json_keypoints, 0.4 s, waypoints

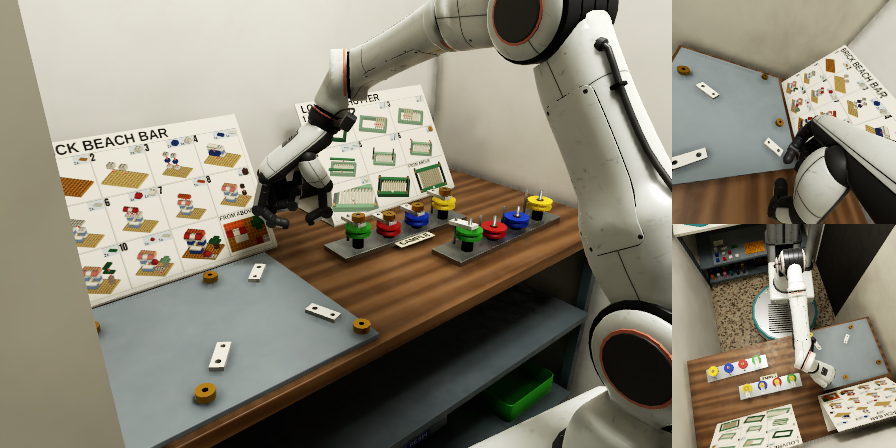R 677 131 922, -7 -12 -99, 42 90 -14, 14, tips 24 41 155, 25 92 157, 9 62 105, -14 57 94, -30 55 85. Base. Camera -155 471 1330, 81 -41 -41, -45 -89 -1
{"arm": {"points": [684.9, 146.0, 1040.9, 669.4, 116.0, 924.5, 683.9, 146.8, 919.7], "thumb": [24.4, 41.2, 154.9], "index": [24.8, 92.1, 156.6], "middle": [9.0, 61.7, 105.2], "ring": [-13.8, 56.8, 93.6], "little": [-30.4, 55.5, 84.7]}, "base": [0.0, 0.0, 0.000]}

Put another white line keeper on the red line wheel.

{"arm": {"points": [702.0, 219.5, 991.6, 685.2, 193.6, 874.4, 704.7, 221.9, 870.4], "thumb": [24.4, 41.0, 154.9], "index": [24.4, 91.3, 156.7], "middle": [9.0, 61.8, 105.3], "ring": [-14.0, 56.9, 93.2], "little": [-30.1, 55.5, 84.9]}, "base": [-0.1, -0.1, 0.000]}
